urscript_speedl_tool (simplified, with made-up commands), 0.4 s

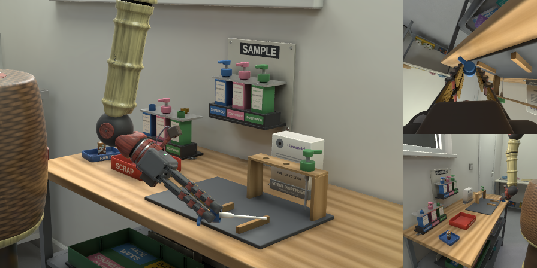R 24 447 1177, 77 55 -31, 19 26 95, 33. Base. Camera 517, 0 23 97, 100 -1 0

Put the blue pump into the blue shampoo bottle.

speedl(in_tool([-0.026, 0.131, -0.105, -0.50, 0.15, -0.39]), a=5)
rq_move(205)
set_base([0.000, 0.000, 0.000])
